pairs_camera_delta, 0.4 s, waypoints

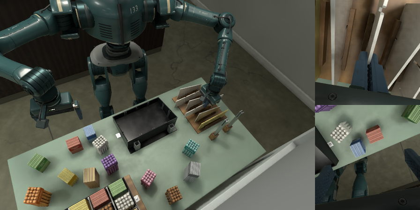R -335 52 683, -10 54 83, -94 21 -26, 110. L 267 -3 1096, -10 55 83, -52 -74 43, 3. Base. Camera 957, 10 -54 -83

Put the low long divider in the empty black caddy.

R: position x=+0 y=+0 z=+0 | L: position x=-7 y=-34 z=-58 rotation rx=-0.1 ry=+0.0 rz=+0.0 grip=-3 | base forward=+0 left=+0 turn_left=+0.0
